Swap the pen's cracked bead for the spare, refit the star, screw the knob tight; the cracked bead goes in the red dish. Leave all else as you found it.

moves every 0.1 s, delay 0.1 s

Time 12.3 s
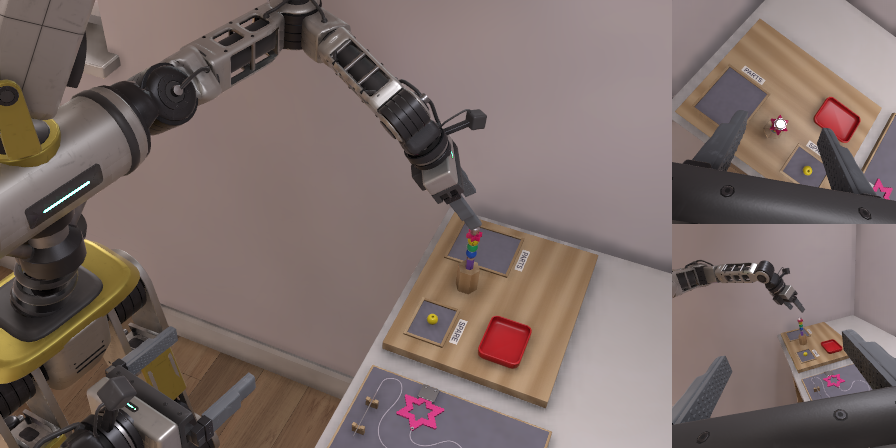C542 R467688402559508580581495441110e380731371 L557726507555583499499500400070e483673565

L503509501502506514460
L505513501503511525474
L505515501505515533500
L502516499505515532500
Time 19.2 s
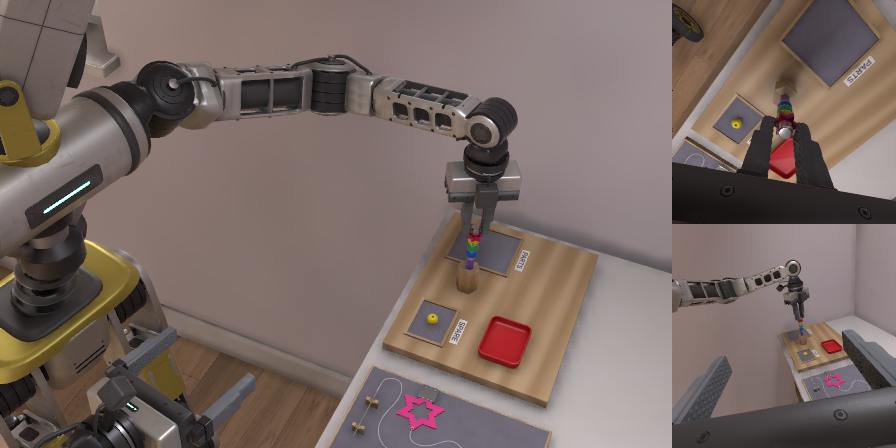C542 R467688402559508580581495441110e381731371 L558738507500600500600500495021e498693545

L500500500500560500500
L500500500500560500500
L500500500500560500500
L500500500500561500500
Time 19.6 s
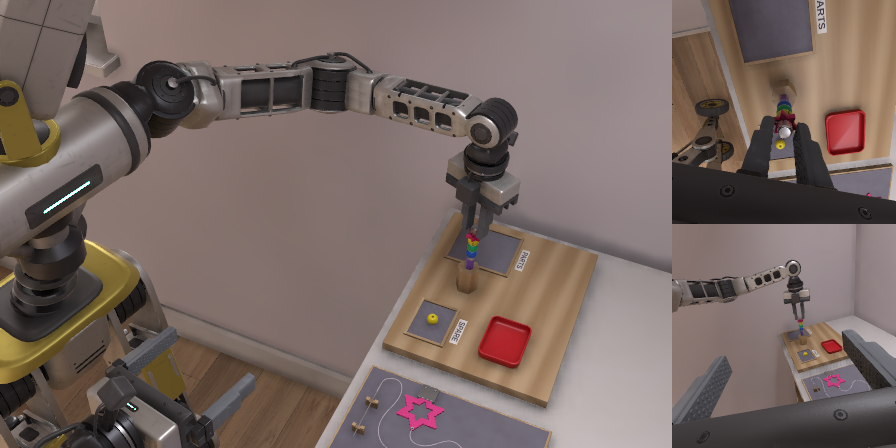C542 R467688402559508580581495441110e381731371 L558738507500600500559500419021e498692546

L500500500500561500500
L500500500500559500500
L500500500500540500500
L500500500500517500500
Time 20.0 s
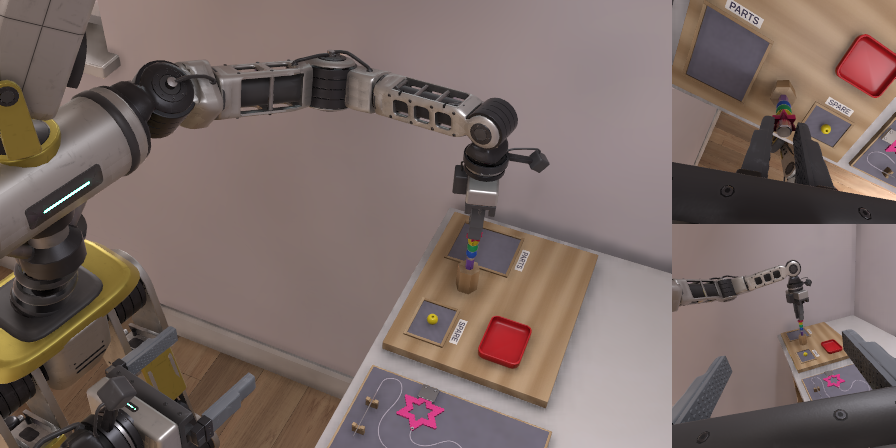C542 R467688402559508580581495441110e381731371 L558738507500600500474500403021e498691546

hold
hold
L500500500500499499489
hold
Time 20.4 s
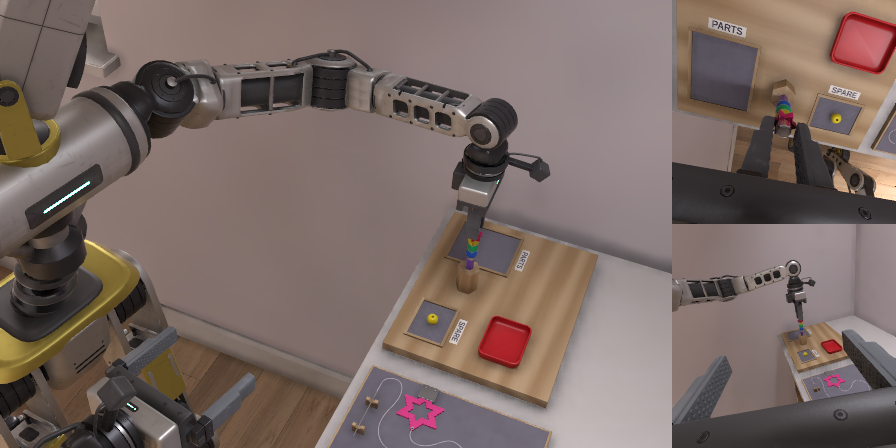C542 R467688402559508580581495441110e381731371 L558738507500600500460500408021e498691546

L500499500500498500500
L501499500500480500500
L501500500500456500496
L500500500500443500504e500499500
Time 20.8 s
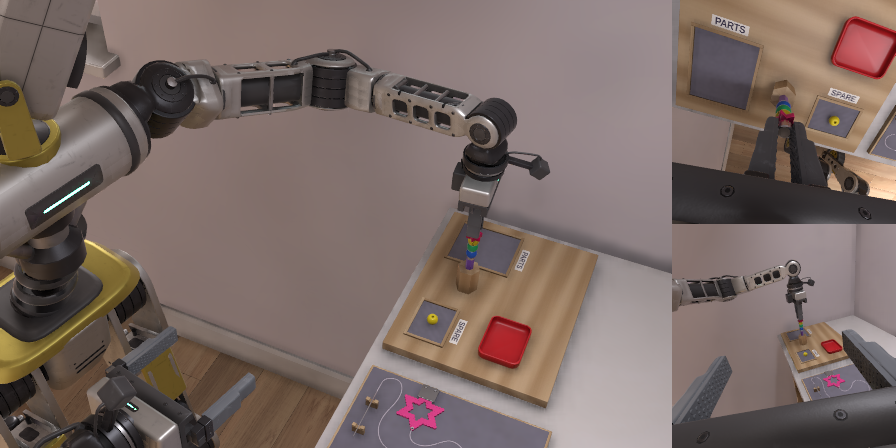C542 R467688402559508580581495441110e381731371 L558738507500600500471500404013e498691546

L499500500500440500500
L500499500499440500500
L500499500499440500500
L500500500500440500500
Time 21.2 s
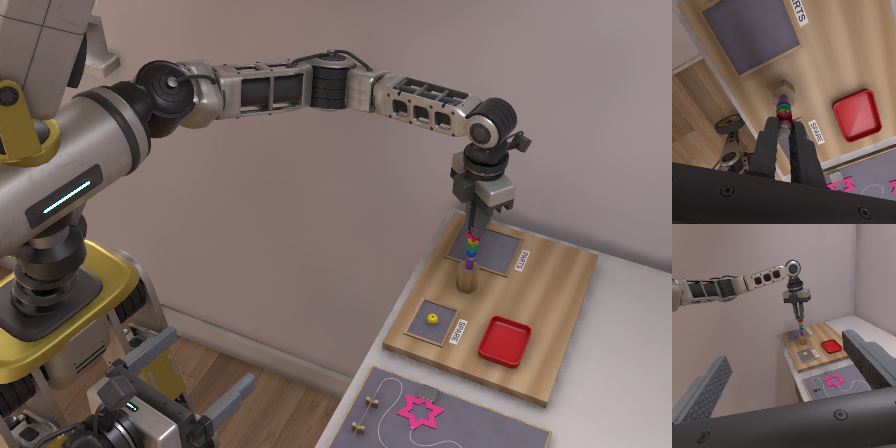C542 R467688402559508580581495441110e381731371 L558738507500600500554500416013e498691546

L500500500500440500500
L500500500500440500500
L499500500500439500500
L499500500499439500500
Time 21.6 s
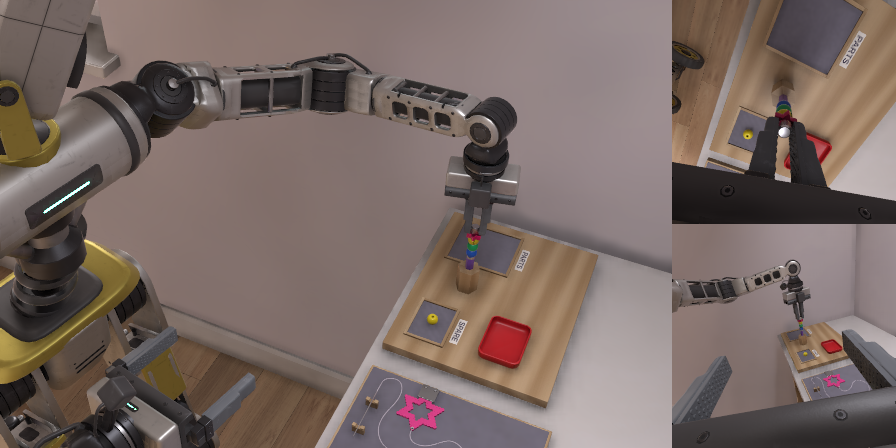C542 R467688402559508580581495441110e380731371 L559738508501600500599499489013e498693545

L500500500499440500500
L500500500499440501500
L500500500499440501500e500502499
L499500499500440500500
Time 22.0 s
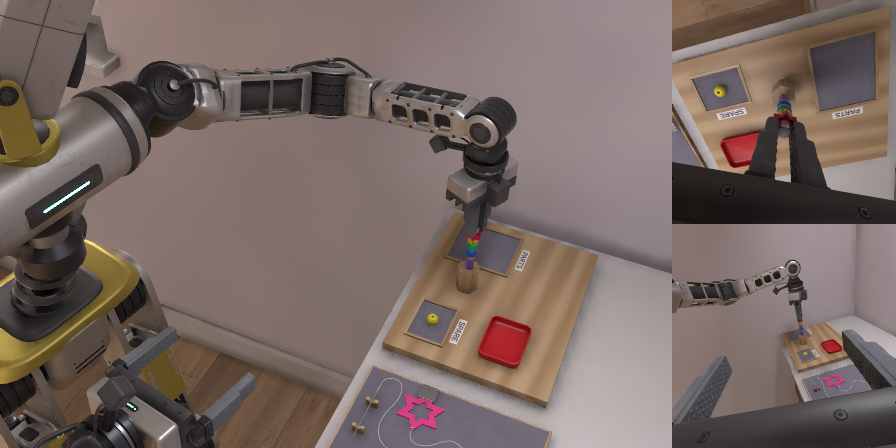C542 R467688402559508580581495441110e380731371 L559738508501600500571500570013e497694545

L499500499500439500500
L500500500499439500500
L500500500499440500500
L500500500499440500500
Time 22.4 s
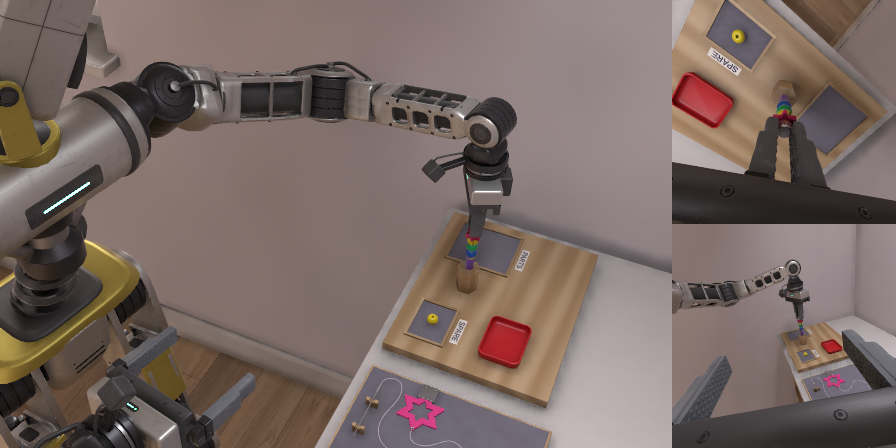C542 R467688402559508580581495441110e381731371 L558738508500600500489500599013e497696544

L500500499499440500500
L500500499499440500500e500503498
L500500500500440500500
L500500500500439500500
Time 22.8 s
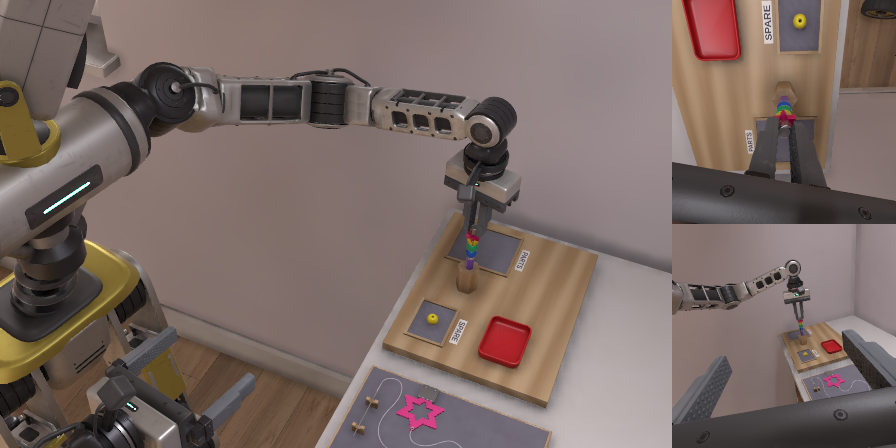C542 R467688402559508580581495441110e381731371 L558738507500600500416500555013e497698543

L500500500500439500500
L500500500500440500500
L500500500500441500500
L499500500500460500500
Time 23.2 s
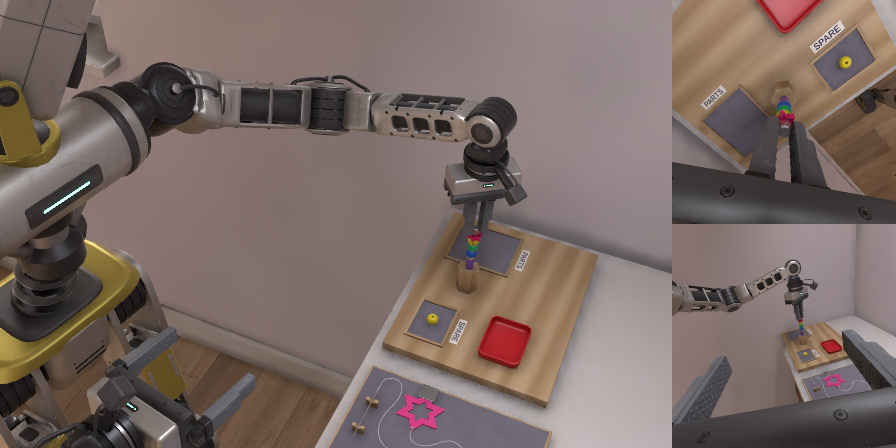C542 R467688402559508580581495441110e381731371 L559738508500600500405500469013e497701541

L499500500500483500500
hold
hold
L500500500500501500510
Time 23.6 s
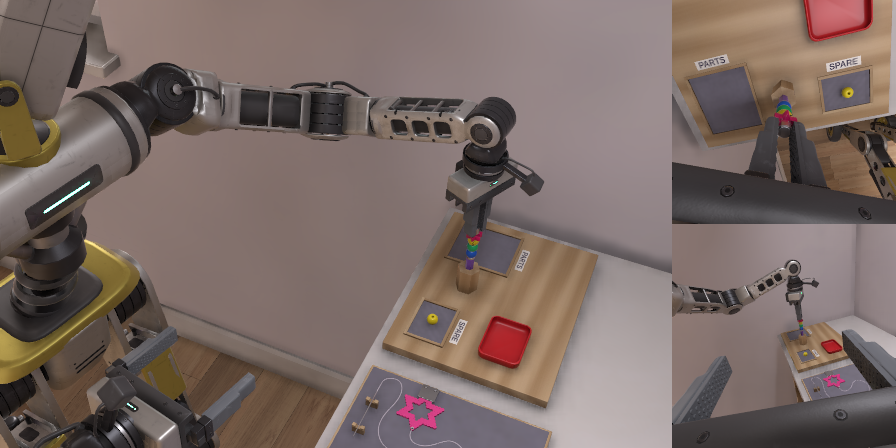C542 R467688402559508580581495441110e381731371 L558738508501600500422501437013e497703540

L500500500500500500508
hold
hold
L500500500499502500500
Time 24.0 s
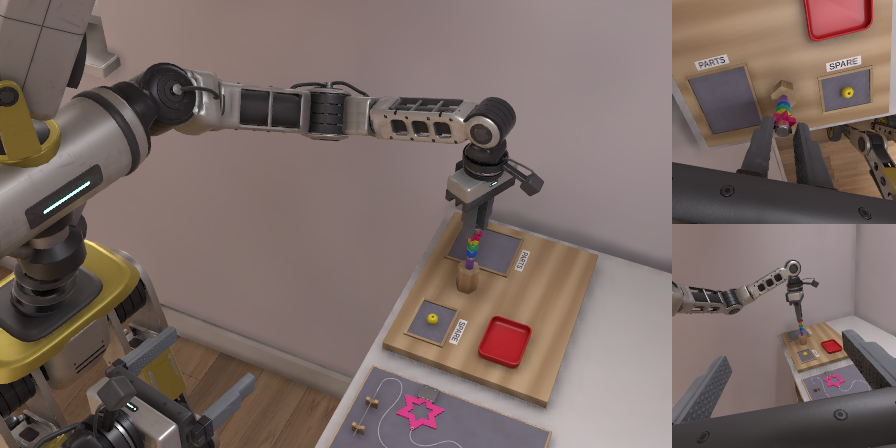C542 R467688402559508580581495441110e381731371 L558738508501600500422501437021e497703540

L500500500500521500500
L500500500500544500500
L500500500500557500500
L500500500500559500500e501490506
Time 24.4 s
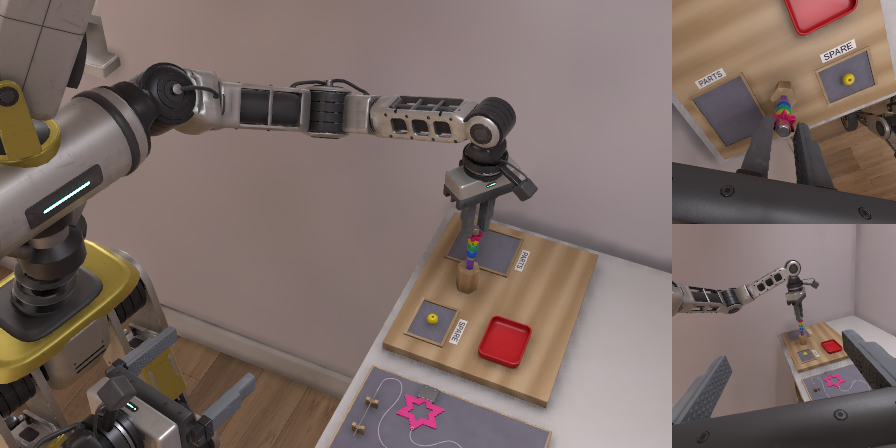C542 R467688402559508580581495441110e381731371 L558738507501600500407500464021e497702541

L500500500500560500500
L500500500500560500500
L500500500500560500500
L500500500501561500500
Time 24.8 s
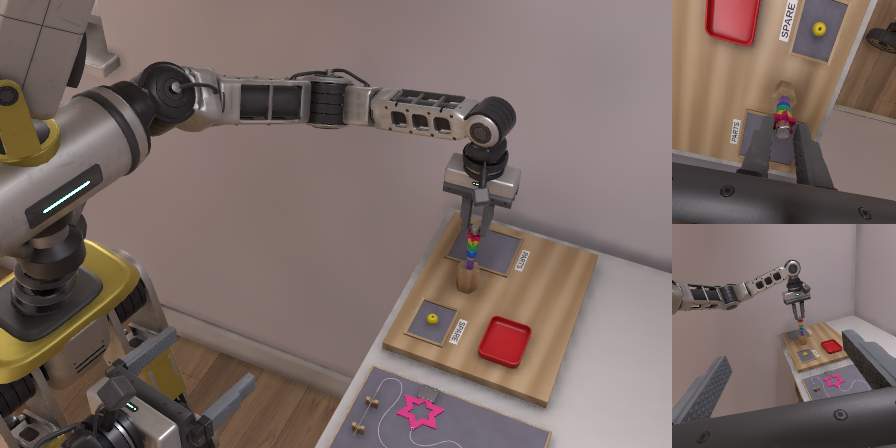C542 R467688402559508580581495441110e380731371 L558738507501600499413501550021e497698543

L500500500501561500500
L500500500500560500500
L500500500500560500500
L500500500500560500500
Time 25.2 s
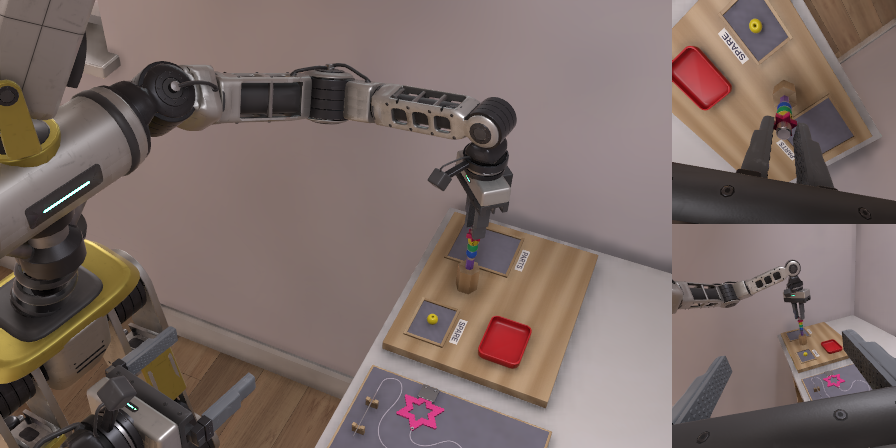C542 R467688402559508580581495441110e380731371 L558738507500600500484500599021e497696544

L500500500500560500500
L501500500501560500500
L500500500501561500500
L500500500500561500500
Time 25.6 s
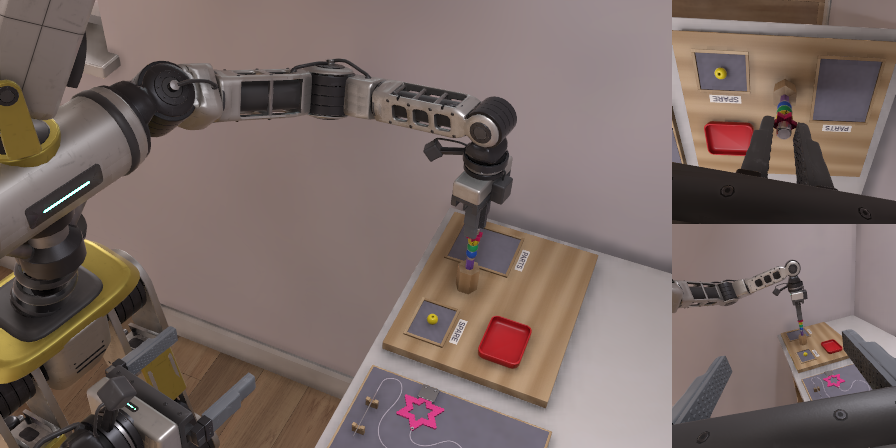C542 R467688402559508580581495441110e380731371 L558738508500600500567500575021e497694545

L500500500500560500500
L500500500500560500500
L500500500500560500500
L500500500500560500500
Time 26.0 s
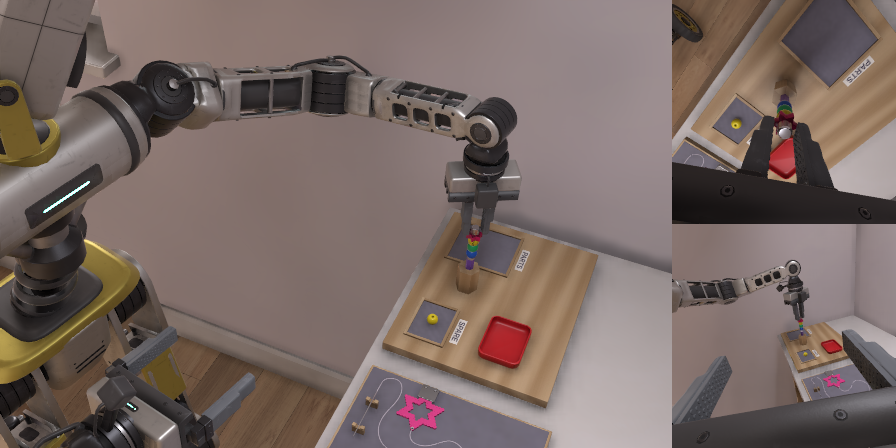C542 R467688402559508580581495441110e380731371 L558738507500600500600500495021e498693545

L500500500500561500500
L500500500500561500500
L500500500500560499500e500494503
L500500500500560499500
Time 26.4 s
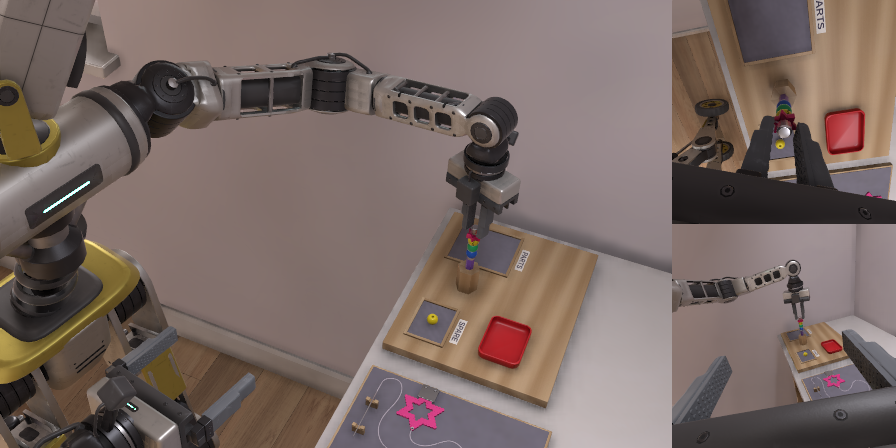C542 R467688402559508580581495441110e380731371 L558738507500600500558500419021e498692546

L500500500500560500500
L500500500501559500500
L500500500500541500500
L500500500500517500500
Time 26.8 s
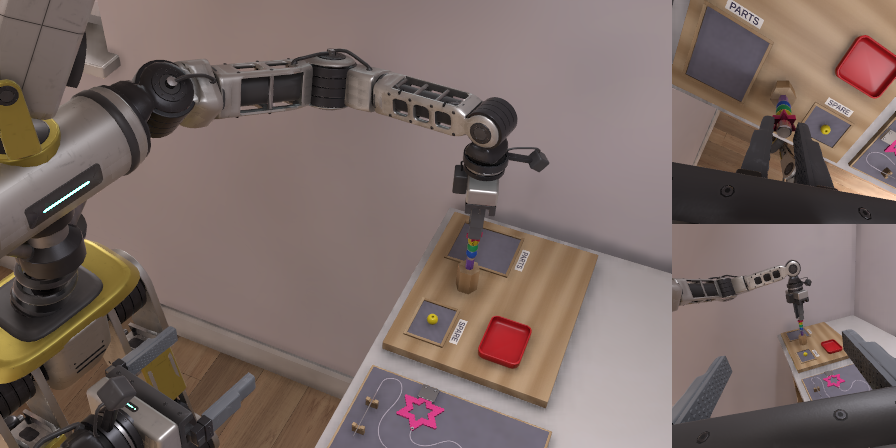C542 R467688402559508580581495441110e380731371 L558738507500600500475500403021e498690546

hold
L500500500
L500499500500499500489
hold
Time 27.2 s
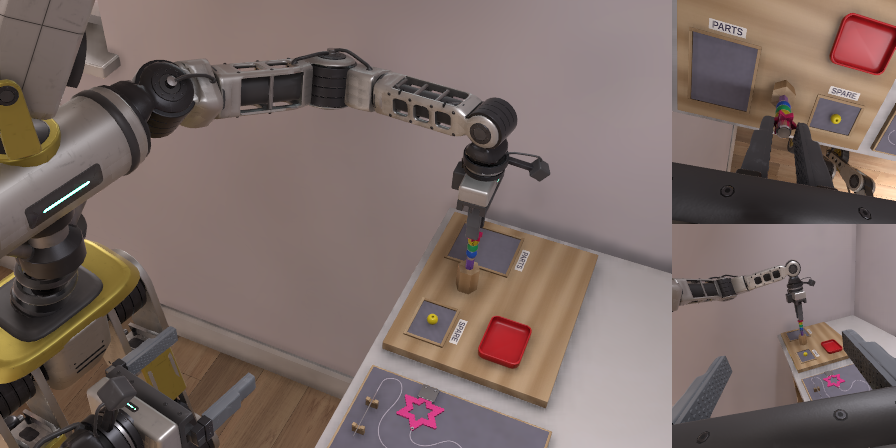C542 R467688402559508580581495441110e380731371 L558738507500600500460500408021e498690546

L500500500500500500500
L500500500500500500496
L500500500500499500500
L500500500500480500500
L500500500500456500500
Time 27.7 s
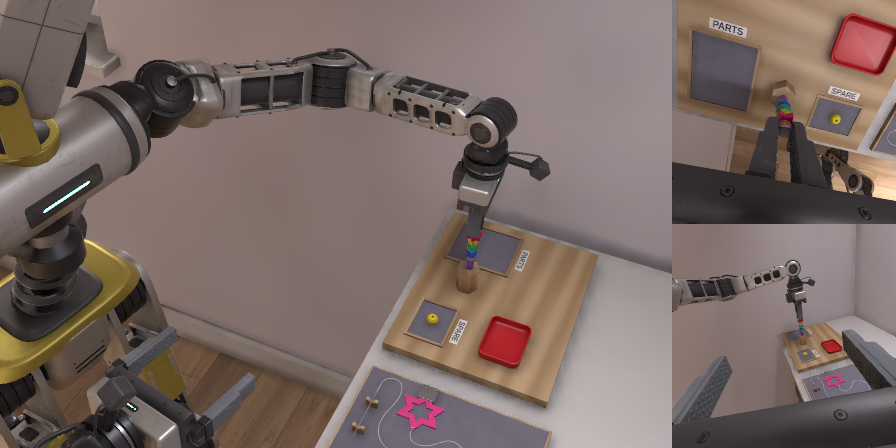C542 R467688402559508580581495441110e380731371 L558738507500600500461500408013e498690546

L500500500500443500500
L500500500500441500500
L500500500500440500500
L500500500500439500500e500500500
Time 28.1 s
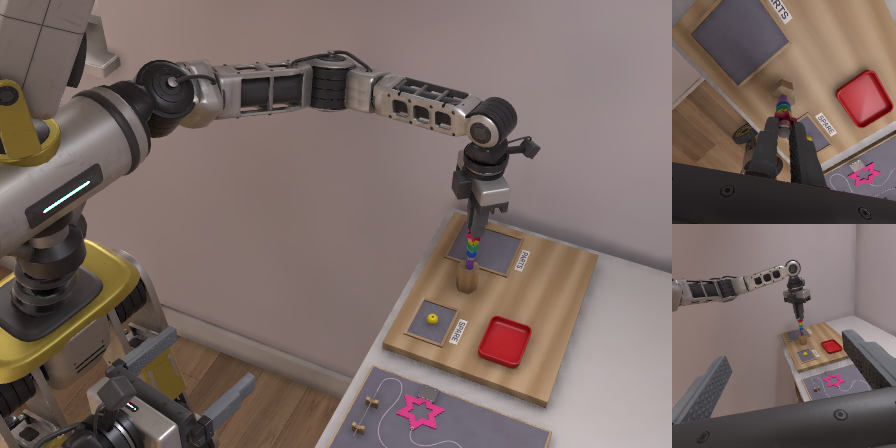C542 R467688402559508580581495441110e380731371 L558738507500600500534500406013e498691546

L500500500500440500500
L500500500500440500500
L499500500500439500500
L499500500499439500500
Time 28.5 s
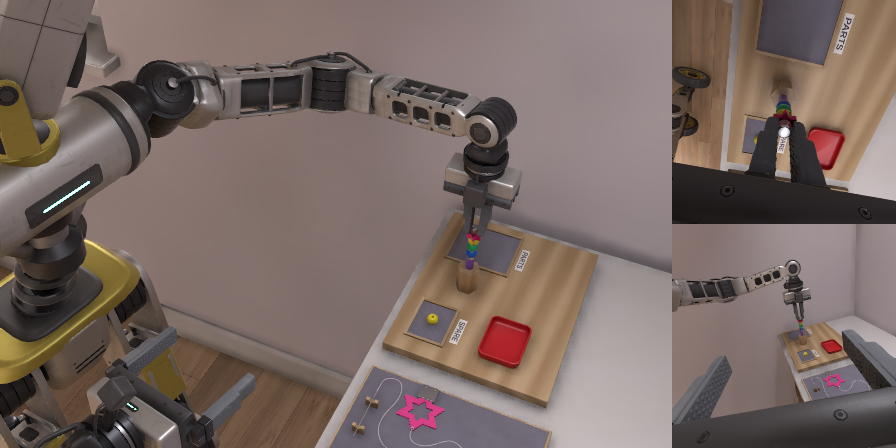C542 R467688402559508580581495441110e380731371 L559738508501600500594500467013e498692546

L500500500499440501500
L500500500499440501500
L500500500500440501500
L499500500500440500500
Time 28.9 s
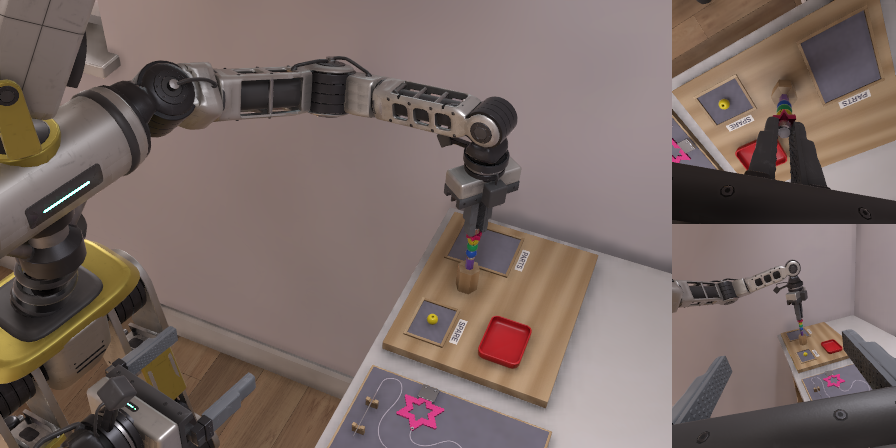C542 R467688402559508580581495441110e380731371 L559738508500600500585500553013e498694545

L499500500500440500500e500501500
L500500500500439500500
L500500500499439501500
L500500499499440500500
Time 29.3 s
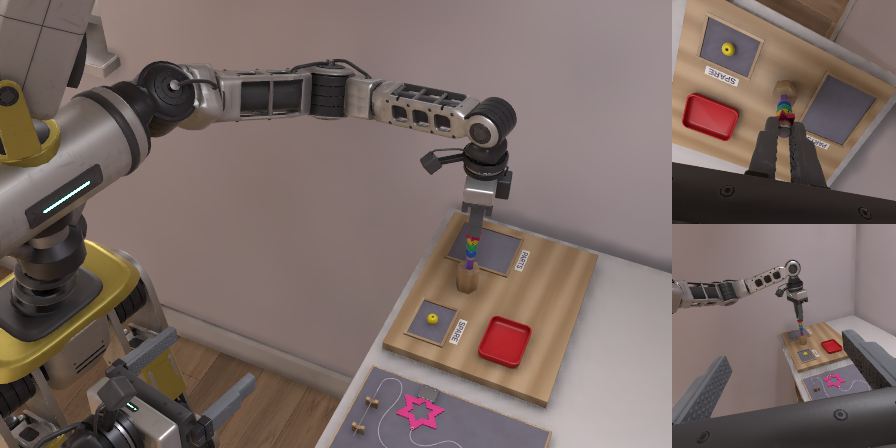C542 R467689402559508580581495441110e380731371 L558738508500600500512500599013e497695545

L500500499500440500500
L500500499500440500500
L500500500499440500500
L500500500499439500500
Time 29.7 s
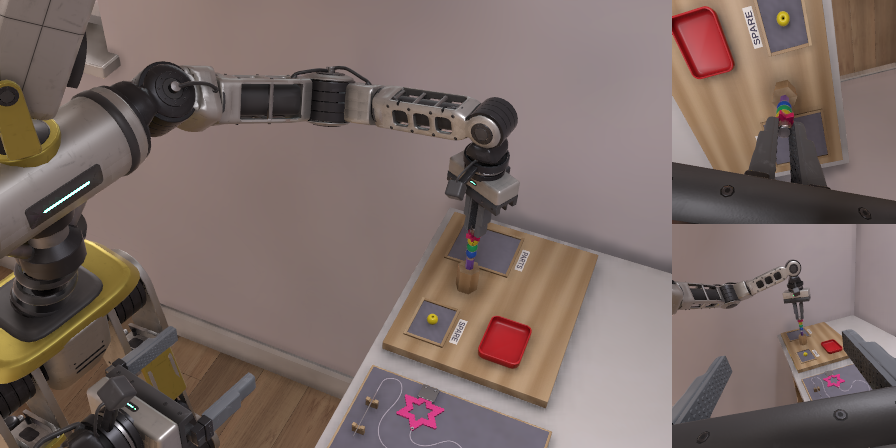C542 R467688402559508580581495441110e381731371 L559738507500600500430500572013e497698543

L500500500500439500500e499504498
L500500500500440500500
L500500500500440500500
L500500500500441500500
